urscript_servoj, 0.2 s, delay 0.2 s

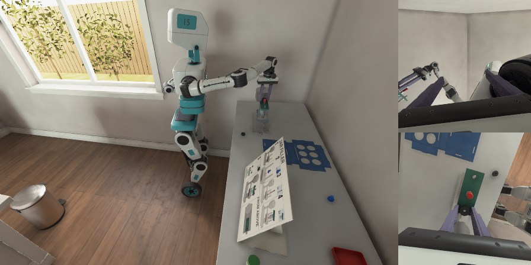R joints 102 9 -94 57 -79 95 139, 566 -61 215, 0 0 -100, -100 2 0, 37. L joints -59 -8 20 138 -22 84 -50, 179 189 328, 44 -46 77, -79 22 58, 128. Torso joints 374. Base. Camera 233 -1278 823, -10 79 -60, 99 8 -6
servoj([1.7872, 0.1582, -1.6362, 0.9998, -1.3773, 1.6594, 2.4293]) # right
rq_move(180) # right
servoj([-1.0367, -0.1369, 0.3523, 2.4014, -0.3879, 1.4673, -0.8722]) # left
rq_move(0) # left
set_torso([0.374])
set_base([0.000, 0.000, 0.0000])

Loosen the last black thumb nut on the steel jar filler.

servoj([1.7900, 0.1593, -1.6444, 0.9963, -1.3630, 1.6532, 2.7064]) # right
set_base([0.000, 0.000, 0.0001])
